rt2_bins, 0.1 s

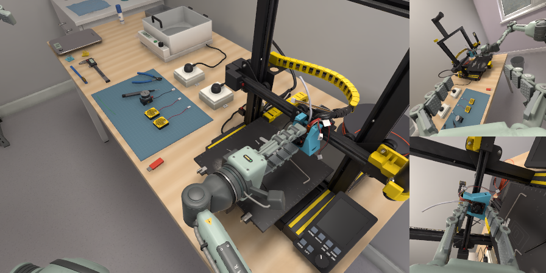R 545 -479 198, 81 -58 -8, -7 4 -100, 45. L 478 94 385, 2 -97 -25, -97 4 -25, 116. Camera 167 -421 599, 64 22 -74, 29 -96 -4

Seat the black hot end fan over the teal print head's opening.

0 128 128 128 128 128 128 155 128 128 128 128 128 128 0
